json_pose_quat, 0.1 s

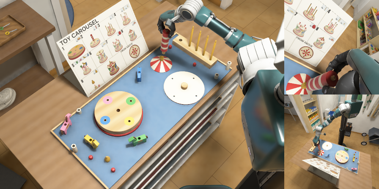R 261 -631 229, 0 0 -100, 64 -77 0, 27, tips 15 25 124, 24 67 125, 6 66 125, -10 43 56, -22 41 51. Base. Camera 392 365 1193, -1 -56 -83, -100 2 1
{"arm": {"position": [0.261, -0.631, 0.229], "rotation": [0.000, -0.941, -0.339, 0.001], "gripper": 0.027, "thumb": [0.015, 0.025, 0.124], "index": [0.024, 0.067, 0.125], "middle": [0.006, 0.066, 0.125], "ring": [-0.010, 0.043, 0.056], "little": [-0.022, 0.041, 0.051]}, "base": [0.000, 0.000, 0.000]}

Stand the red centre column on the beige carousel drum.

{"arm": {"position": [0.292, -0.589, 0.236], "rotation": [-0.001, -0.911, -0.413, -0.001], "gripper": 0.012, "thumb": [0.016, 0.041, 0.120], "index": [0.023, 0.058, 0.123], "middle": [0.006, 0.058, 0.123], "little": [-0.021, 0.041, 0.051]}}
